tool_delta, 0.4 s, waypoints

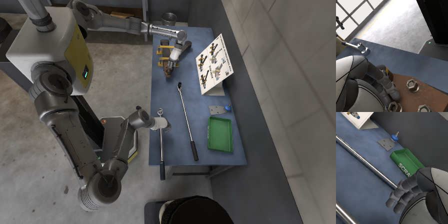R 12 880 390, 0 100 0, 97 0 25, 43, tips 14 21 134, 25 81 135, 7 80 136, -11 81 131. L 93 929 966, 1 100 0, 40 0 92, 21, tips 16 -33 134, 26 -70 135, 7 -70 135, -11 -43 71. Base. Camera 1025, 6 87 50, 100 -7 0

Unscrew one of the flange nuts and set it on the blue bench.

R500499499500500500501t500499500m500500500r500500500 L500500498500501502501t500500500i500503500m500502500r500500500
